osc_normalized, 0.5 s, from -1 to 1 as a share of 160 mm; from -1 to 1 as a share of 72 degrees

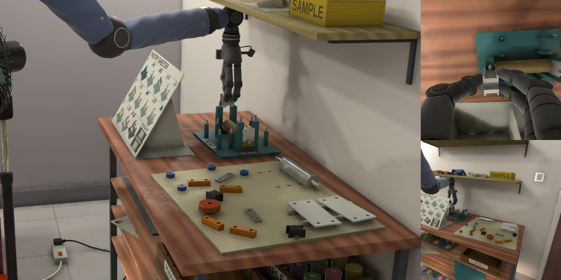R 973 -450 912, -2 -2 -100, -71 -70 2, 23, tips 0 -23 177, 15 20 178, -15 24 178. Base. Camera -1007 -1558 1464, 82 49 -30, 52 -85 4

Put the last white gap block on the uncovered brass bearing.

[-0.006, 0.005, -0.148, 0.011, -0.001, 0.000, 0.89, 0.000, 0.000, 0.000, 0.000, 0.000, 0.000, 0.000, 0.000, 0.000, 0.000, 0.000, 0.000]
